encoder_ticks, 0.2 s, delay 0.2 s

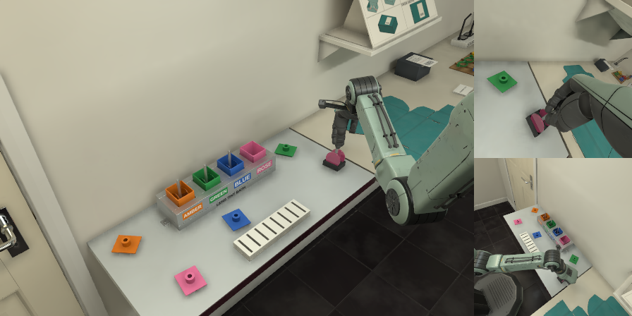R joints 39 16 94 -7 -79 19, 537 -367 97, -1 11 -99, 54 -83 -10, 0, tips 20 46 149, 31 65 150, 9 62 150, -13 49 74. Torso joints 775. Base. Camera 34 570 843, 57 -54 -62, -71 -70 -4
2488,2226,3115,1968,1152,2265,0,20,46,149,31,65,150,9,62,150,-13,49,74,775,0,0,2048

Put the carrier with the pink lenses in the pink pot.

2491,2236,3125,1977,1126,2261,0,20,49,148,30,64,149,8,60,149,-13,49,73,775,0,0,2048
